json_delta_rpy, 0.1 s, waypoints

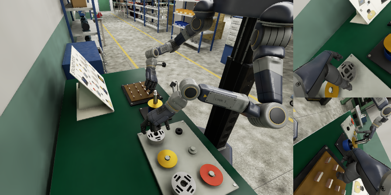R 451 -150 45, 40 0 -92, 0 100 0, 20, tips 15 22 124, 16 71 125, 6 43 74, -10 40 66, -21 39 60. L 547 194 69, -1 0 -100, -97 23 1, 92, tips 15 7 125, 24 -100 126, 6 -100 126, -10 -40 66, -21 -40 59. Base. Camera 745 612 564, -28 -77 -58, -94 35 -1

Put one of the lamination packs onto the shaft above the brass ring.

{"right": {"position": {"x": 0.7, "y": -0.2, "z": 0.2}, "thumb": {"thumb_x": 0.1, "thumb_y": -1.1, "thumb_z": 0.0}, "index": {"index_x": -0.1, "index_y": 0.0, "index_z": 0.0}, "middle": {"middle_x": -0.1, "middle_y": 0.1, "middle_z": 0.1}, "ring": {"ring_x": 0.0, "ring_y": 0.0, "ring_z": 0.1}, "little": {"little_x": 0.3, "little_y": 0.0, "little_z": 0.0}}, "left": {"position": {"x": 1.2, "y": 2.5, "z": -10.1}, "rotation": {"roll": 0.2, "pitch": -0.2, "yaw": 0.0}, "grip": 0.95, "thumb": {"thumb_x": 0.1, "thumb_y": -0.4, "thumb_z": 0.3}, "index": {"index_x": -0.1, "index_y": 1.6, "index_z": 0.0}, "middle": {"middle_x": 0.0, "middle_y": 0.8, "middle_z": 0.0}, "ring": {"ring_x": -0.1, "ring_y": -0.5, "ring_z": -0.5}, "little": {"little_x": 0.3, "little_y": 0.0, "little_z": 0.1}}, "base": {"forward": -0.3, "left": 0.1, "turn_left": 0.0}}
